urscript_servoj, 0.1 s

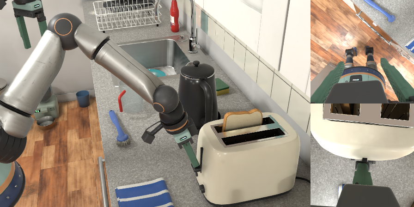R joints 133 5 122 102 63 40 134, 382 -564 115, 24 -24 -94, -71 -70 0, 0. L joints 151 -6 -113 62 -25 99 -120, 343 -55 378, 0 0 -100, 0 -100 0, 80. Torso joints 375. Camera -283 -902 762, 70 48 -52, 54 -84 -5
servoj([2.3242, 0.0952, 2.1363, 1.7813, 1.0940, 0.6935, 2.3383]) # right
rq_move(255) # right
servoj([2.6342, -0.1045, -1.9766, 1.0858, -0.4285, 1.7310, -2.0874]) # left
rq_move(0) # left
set_torso([0.375])

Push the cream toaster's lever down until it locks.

servoj([2.3090, 0.1124, 2.1594, 1.7869, 1.1204, 0.6631, 2.3135]) # right
servoj([2.6349, -0.1039, -1.9764, 1.0869, -0.4283, 1.7311, -2.0873]) # left
